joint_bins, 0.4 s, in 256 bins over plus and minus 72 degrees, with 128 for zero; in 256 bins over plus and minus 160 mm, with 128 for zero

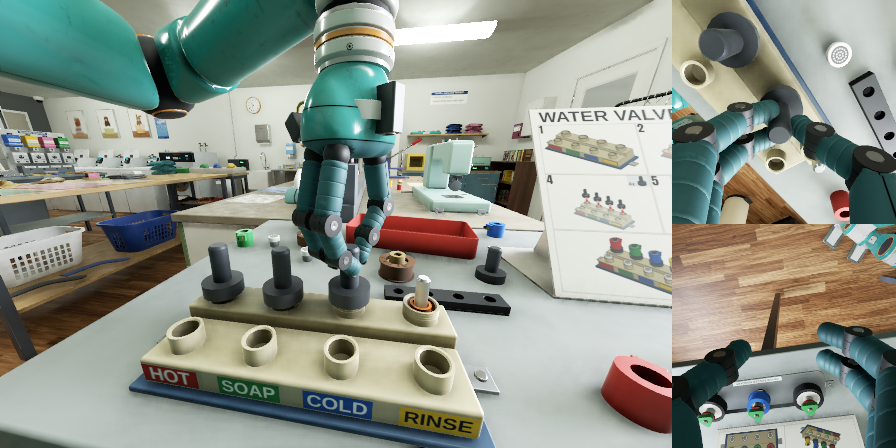R joints 102 89 -65 116 115 -101 -68, 361 -292 241, 1 0 -100, -52 86 0, 49, tips 0 -34 146, 12 33 147, -12 33 147. L joints 72 71 -48 134 -83 97 80, 316 200 101, -1 -2 -100, 100 1 -1, 7, tips 0 12 145, 12 -12 146, -12 -12 146. Torso joints 483. Base. Camera 172 68 186, 66 70 -28, 73 -68 0

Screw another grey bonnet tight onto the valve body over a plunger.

128 128 128 128 128 128 128 101 128 128 128 128 128 128 128 128 128 126 125 131 128 127 131 46 0 128 128 128 128 128 128 128 128 128 128 128 128 128
